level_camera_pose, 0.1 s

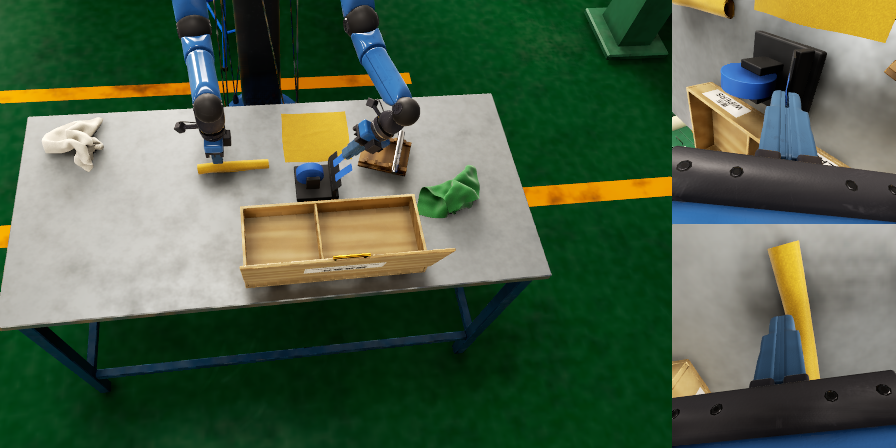R -238 1380 954, 0 100 0, -11 0 99, 0. L 134 1330 960, -62 79 -6, 78 62 9, 1. Base. Camera 2312, 7 88 48, 100 -8 0
R440845489500600500489500599000 L534833490438579494578562509001 B500500500

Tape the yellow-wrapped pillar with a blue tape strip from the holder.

L532832490443582493582557509000
